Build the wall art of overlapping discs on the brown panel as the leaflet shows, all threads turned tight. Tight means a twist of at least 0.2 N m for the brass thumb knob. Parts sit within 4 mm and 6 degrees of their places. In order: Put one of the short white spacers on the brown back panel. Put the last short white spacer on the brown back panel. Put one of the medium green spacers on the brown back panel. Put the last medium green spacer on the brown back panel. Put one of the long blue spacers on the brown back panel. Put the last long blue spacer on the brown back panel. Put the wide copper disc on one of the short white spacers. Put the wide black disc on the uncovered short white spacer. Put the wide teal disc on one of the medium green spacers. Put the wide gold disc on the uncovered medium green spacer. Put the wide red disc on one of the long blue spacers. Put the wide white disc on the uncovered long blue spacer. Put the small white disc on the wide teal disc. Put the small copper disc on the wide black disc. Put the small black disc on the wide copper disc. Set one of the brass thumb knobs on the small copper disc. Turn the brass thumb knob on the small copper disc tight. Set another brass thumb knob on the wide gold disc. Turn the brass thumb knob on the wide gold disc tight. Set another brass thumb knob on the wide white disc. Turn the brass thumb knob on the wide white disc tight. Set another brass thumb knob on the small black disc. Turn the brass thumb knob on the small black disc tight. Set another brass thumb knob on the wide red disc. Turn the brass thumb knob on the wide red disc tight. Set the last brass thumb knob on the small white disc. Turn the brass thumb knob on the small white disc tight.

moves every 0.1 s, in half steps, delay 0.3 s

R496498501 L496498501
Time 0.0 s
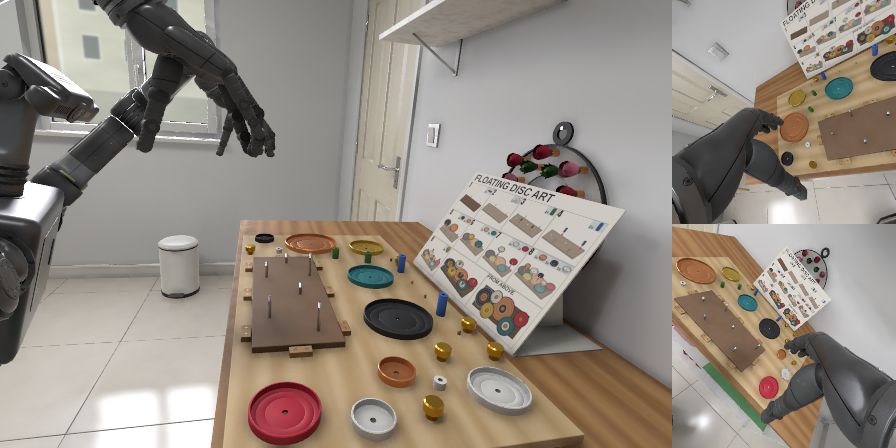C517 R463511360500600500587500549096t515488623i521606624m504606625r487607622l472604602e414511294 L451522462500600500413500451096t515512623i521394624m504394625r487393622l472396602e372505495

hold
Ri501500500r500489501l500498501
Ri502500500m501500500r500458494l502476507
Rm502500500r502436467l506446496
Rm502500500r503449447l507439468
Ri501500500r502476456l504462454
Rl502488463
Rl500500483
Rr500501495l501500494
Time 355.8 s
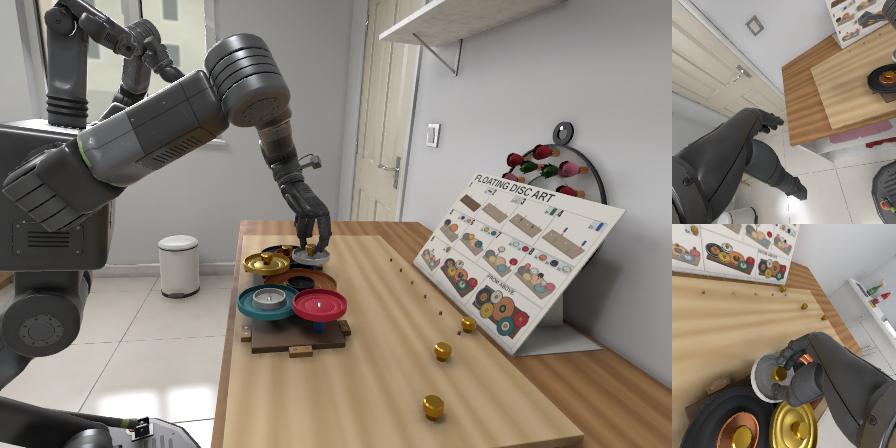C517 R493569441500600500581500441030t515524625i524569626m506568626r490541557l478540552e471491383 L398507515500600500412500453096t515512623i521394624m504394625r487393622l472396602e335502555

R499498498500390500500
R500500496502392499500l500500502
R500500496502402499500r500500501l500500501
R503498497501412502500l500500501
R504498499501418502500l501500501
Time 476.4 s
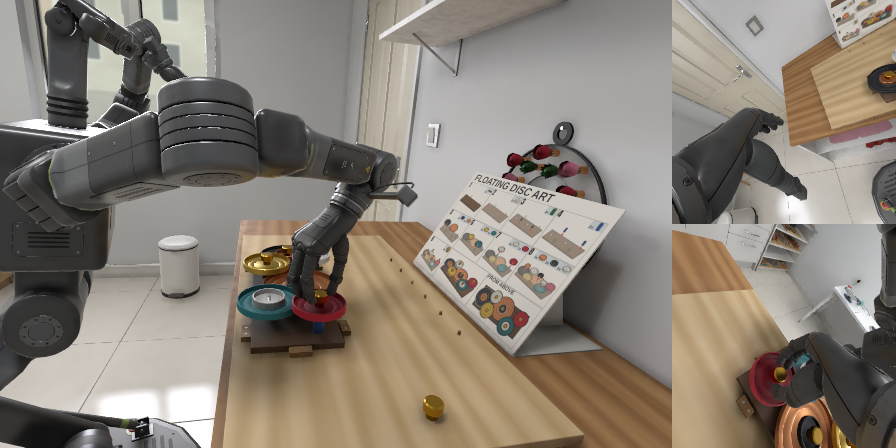C517 R501569385500600500426500432030t515524625i524569625m506569625r490540566l479539559e470508347 L398507515500600500412500453096t515512623i521394624m504394625r487393622l472396602e335502555

hold
hold
R498500501t500505500i500496500m500497500
R498502501500504500500t500506500i500495500m500496500
R498500501500512500500t500506500i500494500m500496500
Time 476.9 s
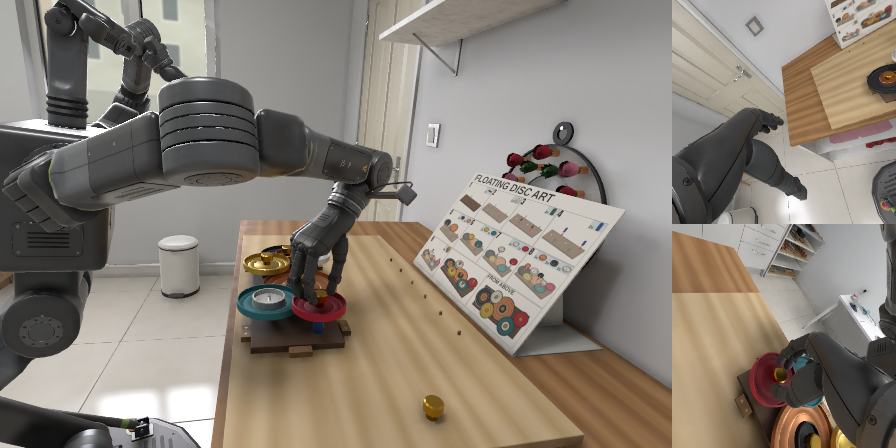C517 R501569385500600500429500429030t515524625i524569625m506569625r490540566l479539559e470508347 L398507514500600500412500453096t515512623i521394624m504394625r487393622l472396602e335502555

R500498500500522500500t500501500i500494500m500495500
R499498498500542500500i500499500e498502494
R499500498500564500500t501502499i499498499m500501500
R499500498502588499500t501511498i499495499m500498499r500500499l500500499e492508479
R500500500502602499500t502517495i498492497m500494497r500500497l501500497e489524464
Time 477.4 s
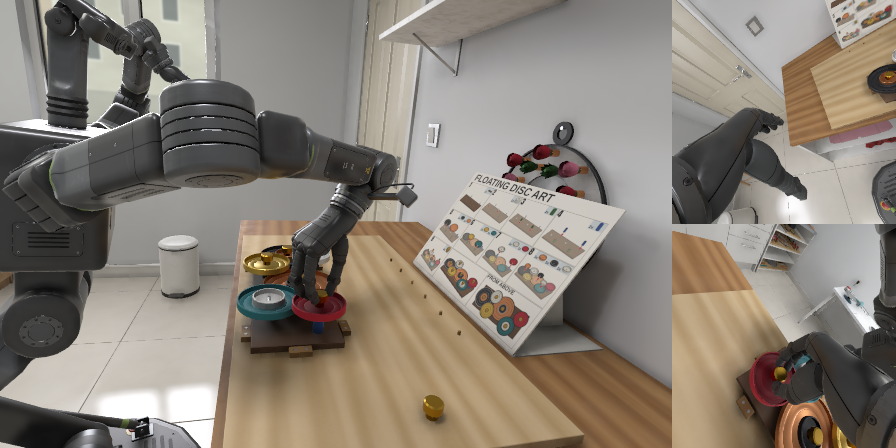C517 R501569385500600500422500438021t514528625i524564626m506564625r490540566l479539559e471508347 L398507515500600500412500453096t515512623i521394624m504394625r487393622l472396602e335502555

R499498498500612500500t502517495i499492498
R497498499500612500500t503517495i498491497m499492497r500500497l501501497e468546431
R497496499500612500500r500500497l501501497
R497496499502614499500t504518494i498490497m499492497
R497496499500614500500t504520494i498489497m500491497r500500497l500500498
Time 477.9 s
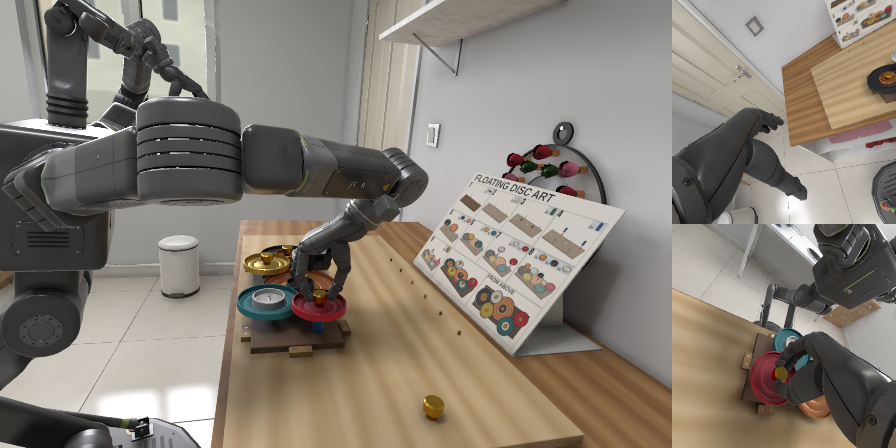C517 R501569385500600500401500517019t514530624i524563625m507564625r490540563l479539557e468512340 L398507514500600500412500453096t515512623i521394624m504394625r487393622l472396602e335502555

R497496499500614500500r500500497l500500498
R497498499499612498500l500500498
R496498501499612498500m500491496r500501498l500501498
R496498501499612498500
R498498501499612498500
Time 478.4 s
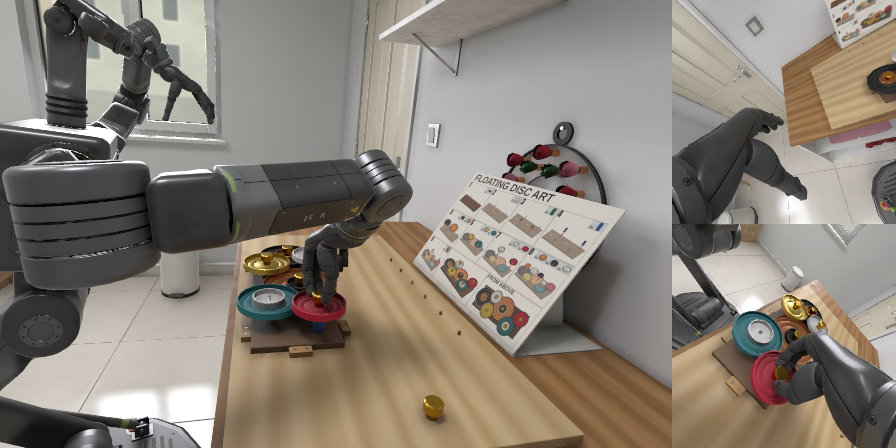C517 R501569385499600499461500592018t514531624i524563626m506564625r490540559l479540553e455524321 L398507514500600500412500453096t515512623i521394624m504394625r487393622l472396602e335502555

R498498501499610498500r499501499l500501499
R498496501499604498500e467532487
R498496501501572497500
Ri498488496r500501499
hold
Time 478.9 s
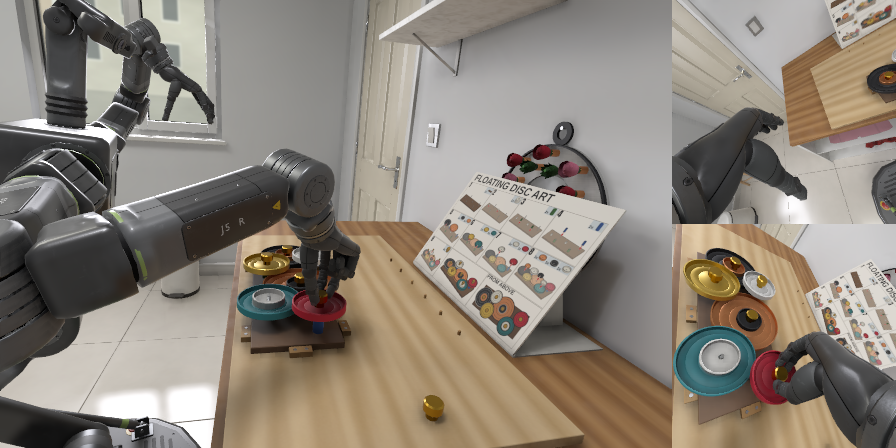C517 R501569385499600500555501584018t514531624i524563626m506564625r490541557l479541551e439537310 L398507514500600500412500453096t515512623i521394624m504394625r487393622l472396602e335502555

R501496502497500499500
hold
hold
R498496501500510500500t505523491i498487495m499489495r500501500
R498496501500520500500t506531487i497483494m499485494
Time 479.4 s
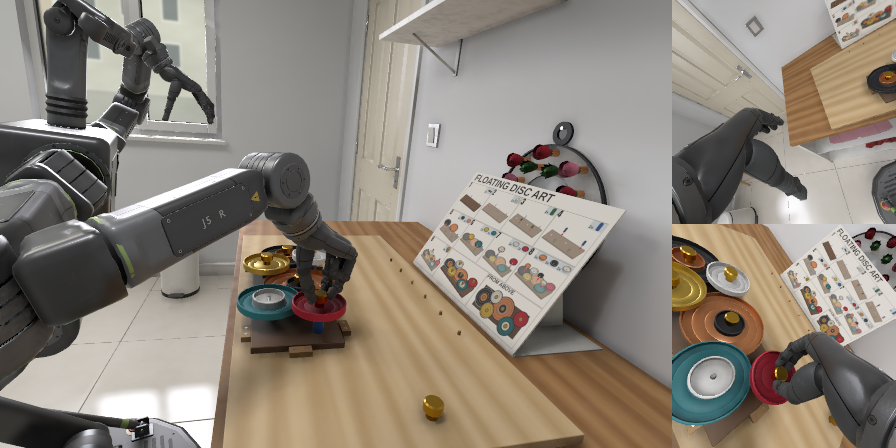C517 R501569385500600500572500569018t514531624i524563626m506564625r490542556l478542551e436540309 L398507514500600500412500453096t515512623i521394624m504394625r487393622l472396602e335502555

R498496501500534500500t506532486i497482493m499485493
R501496502500542500500t506532486i496481493m500484493
R501496502498540501500
R501496502498534501500
R498496501498552501500
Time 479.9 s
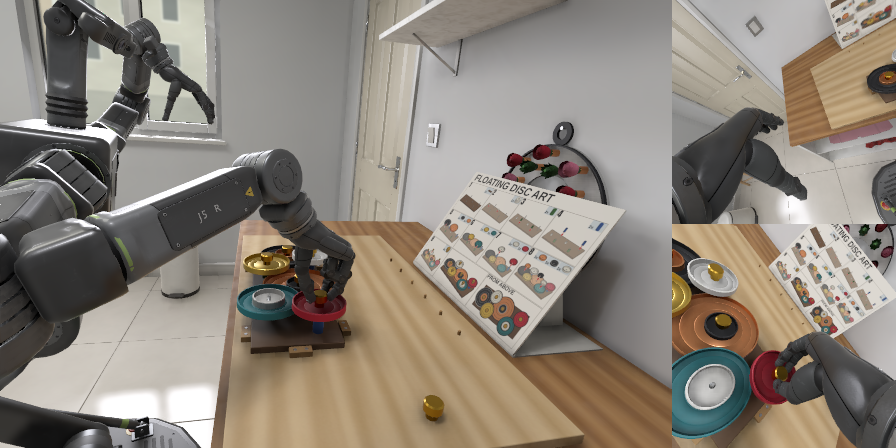C517 R500569385500600500583500556017t514532624i525563626m505564625r490543556l478542551e436539309 L398507514500600500412500453096t515512623i521394624m504394625r487393622l472396602e335502555

R498498501500576500500
R501498502500590500500
R501496502500594500500
R501496502500594500500e567436554
R501498502498594501500
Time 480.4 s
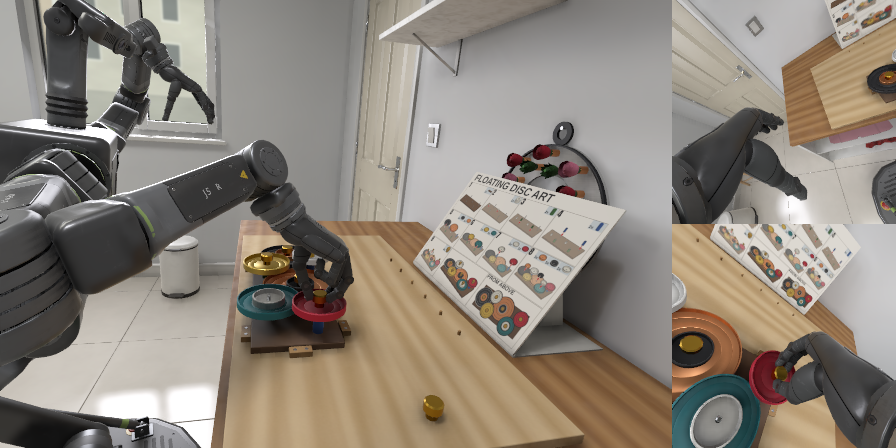C517 R500569385500600500600500509017t514531624i524563626m507564625r490543556l478542551e441535311 L398507514500600500412500453096t515512623i521394624m504394625r487393622l472396602e335502555

R502496499498592501500
R502496499498594501500
R499496498500594500500e551464569
R499496498500594500500t511533485e541460564
R499496498501594502500e530456559
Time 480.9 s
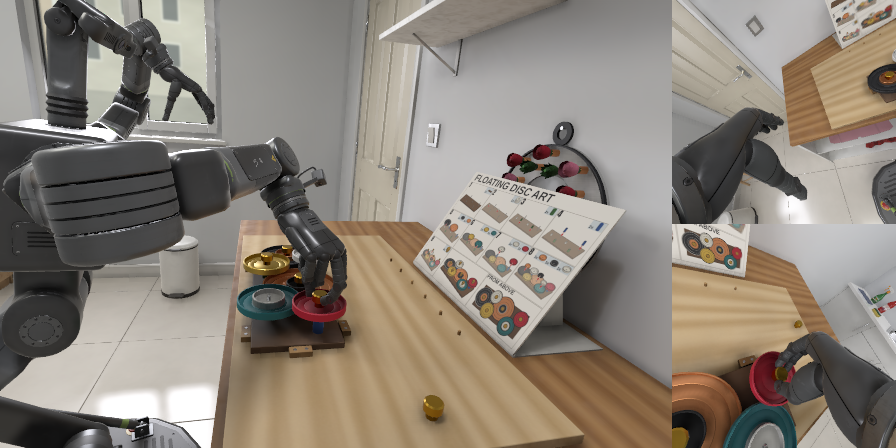C517 R501569386500600500575500434017t511531624i524562625m507564625r490543556l478542551e458521325 L398507515500600500412500453096t515512623i521394624m504394625r487393622l472396602e335502555

R497496497501594502500t515533486i497484494m498483492e522456554
R497496497500596500500t517533486m498482492e519464551
R495496498500588500500t519533485e512472538
R496496500500558500500t521533485
R497496499500476500500t523533485e497506491
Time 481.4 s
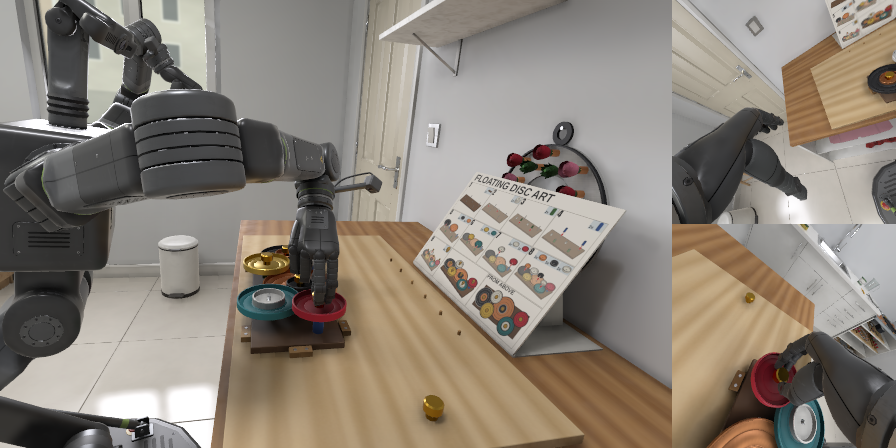C517 R501570385500600500503500400015t506532623i525559625m507564625r490543556l478542551e468510341 L398507515500600500412500453096t515512623i521394624m504394625r487393622l472396602e335502555

R496498500
Rt523534485m499481491
R499498498i495484493m499482491
hold
Rt513522493i497490496m499489495
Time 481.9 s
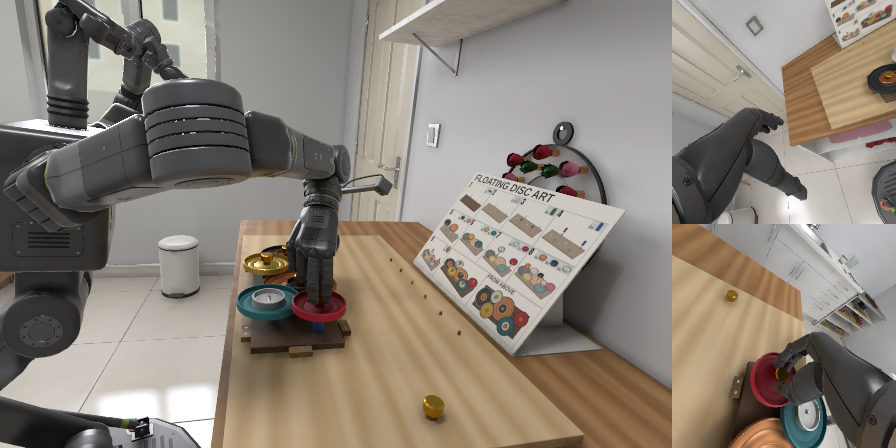C517 R501569385501600499490499400015t508532624i526560625m506564625r490543556l478542551e469508344 L398507515500600500412500453096t515512623i521394624m504394625r487393622l472396602e335502555

Rt502504499i500498499m500498499
Rt500499500i501501500m500501500
Rt500499500i500502500m500501500
Rt501499500i500502500m500502500
Rt501499500i500502500m500503500
Rt503494500i500508500m500506500r500499502l500499501
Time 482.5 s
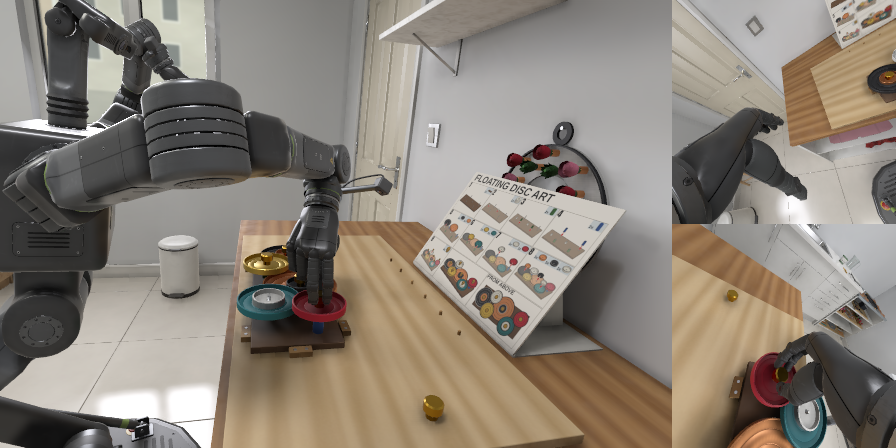C517 R501569385501600500490500400018t507530624i526561625m507565625r490543556l478542551e469508344 L398507515500600500412500453096t515512623i521394624m504394625r487393622l472396602e335502555

Rt506494500i499507500m500504500r500497504l500499503
Rt506496500i498505500m500501500r500498506l501497504
Rt504500500r500500504l501499506
R498496501r500500503l500500504
R498492501r500500502l500500503
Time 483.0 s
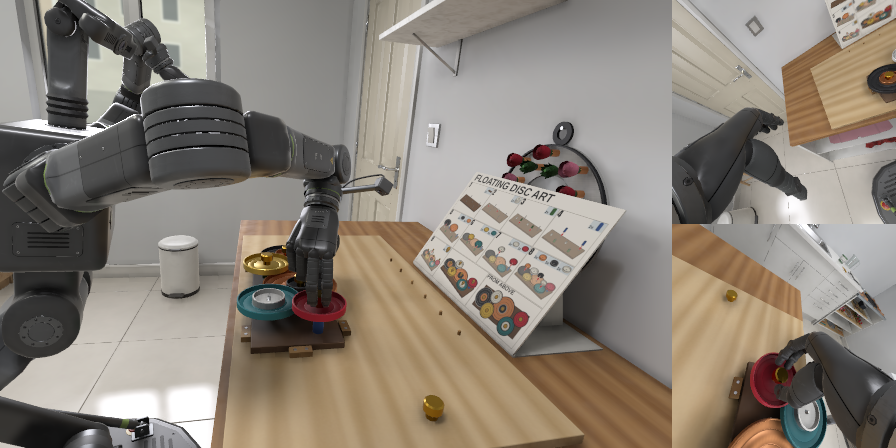C517 R501569385500600500490500401030t510524624i526568625m507571625r490542558l478541552e469508344 L398507514500600500412500453096t515512623i521394624m504394625r487393622l472396602e335502555

R501482497t501501500r500500502l500500502e496488501
R507466491500496500500r500500502e489474498
R520456480500482500500r500500502l500500501e480470486
R538466458500458500500e472488464
R553482442500438500500
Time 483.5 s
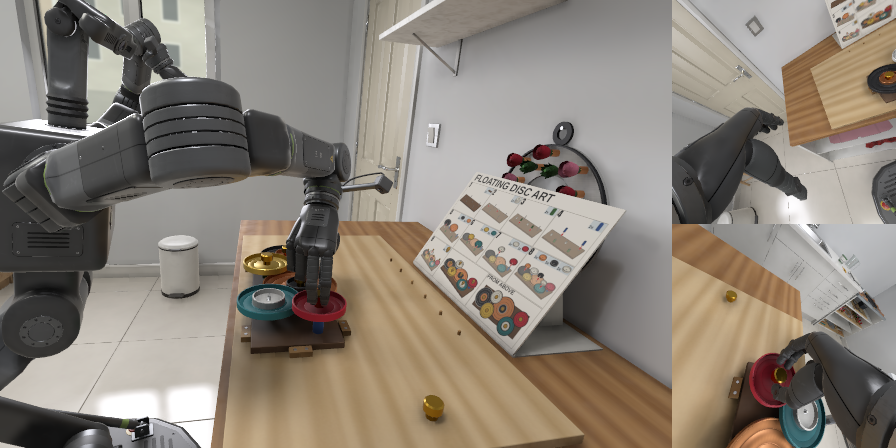C517 R501568385500600500490500401031t514524624i524570625m506570625r490541564l479539558e468507344 L398507514500600500412500453096t515512623i521394624m504394625r487393622l472396602e335502555

R556494439500430500500
R554496444500426500500
R551498447499426498500e462564431
R548498450499426498500e460578434
R546500451499428498500e459580441
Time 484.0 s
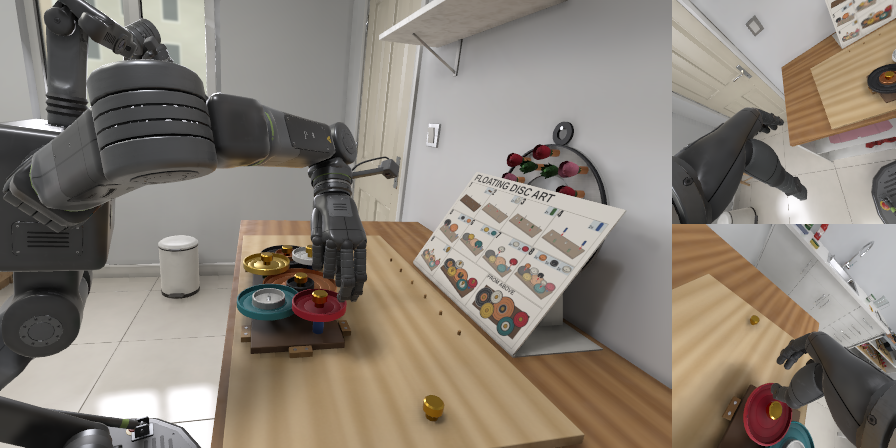C517 R511561375500600501528501404030t515524624i524570625m507570625r490541565l478539559e461507334 L398507515500600500412500453096t515512623i521394624m504394625r487393622l472396602e335502555

R547500448499428498500
R549500448499428498500
R549502448499426498500
R551508447499426498500
R551524447501430497500
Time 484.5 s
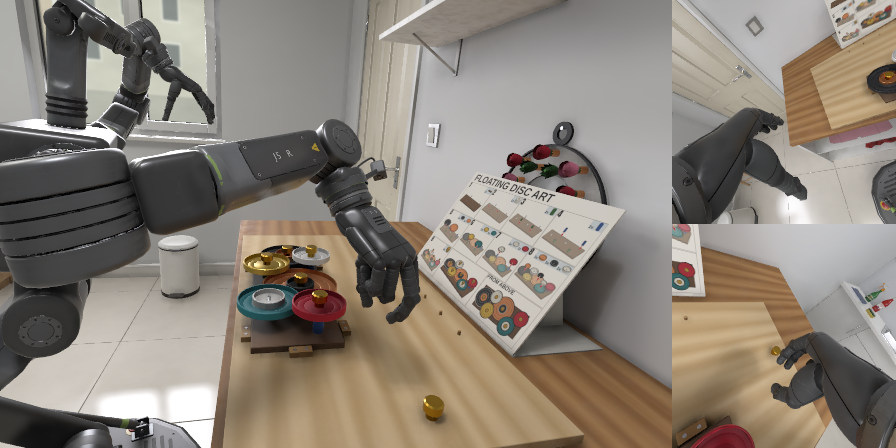C517 R524561362499600500580501440030t515524624i524570625m507570625r490541565l478539559e451524319 L398507514500600500412500453096t515512623i521394624m504394625r487393622l472396602e335502555

R548548450502438499500
R539564460501454497500
R522562479499476498500
R508546493r500499501
R501526502
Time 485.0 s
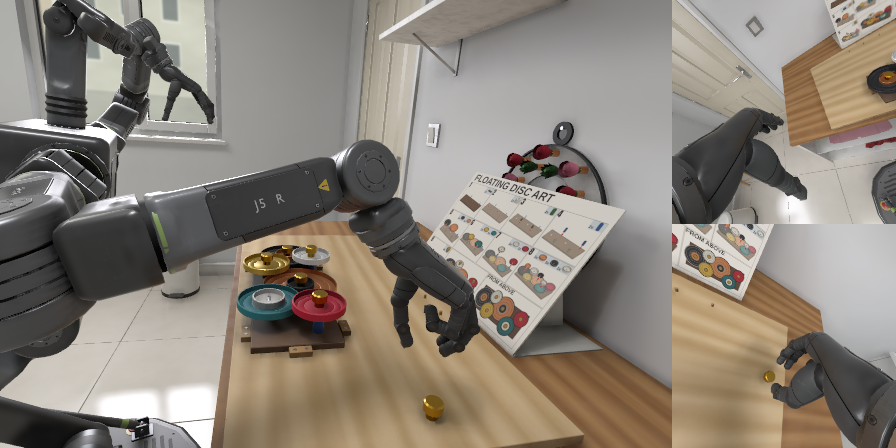C517 R537567348499600500600501498030t515524624i524570625m507570625r490541565l478539559e444532313 L398507514500600500412500453096t515512623i521394624m504394625r487393622l472396602e335502555

R499510503
hold
hold
hold
R501498502
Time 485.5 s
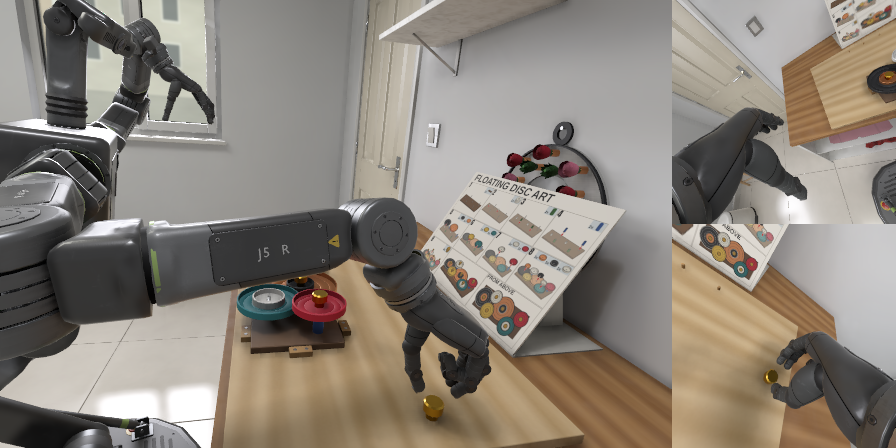C517 R540577345499600500600501508030t515524624i524570625m507570625r490540566l478539559e444534313 L398507514500600500412500453096t515512623i521394624m504394625r487393622l472396602e335502555

Rt500498500i500502500m500502500
R499510503
R500526504
R500534504
R501528504
R501518502
R501508502
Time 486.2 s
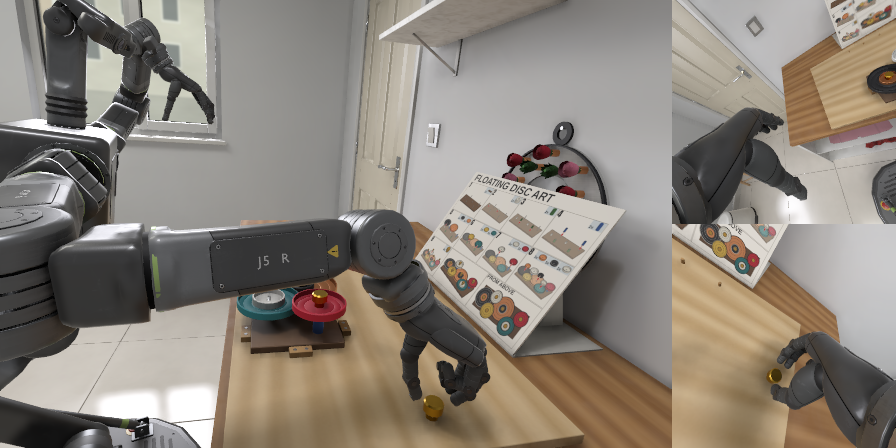C517 R540581346499600500600501508034t515523624i524571625m507571625r490540566l478539559e444534312 L398507514500600500412500453096t515512623i521394624m504394625r487393622l472396602e335502555

hold
R499500503
hold
hold
hold
Rt500504500i500496500m500495500
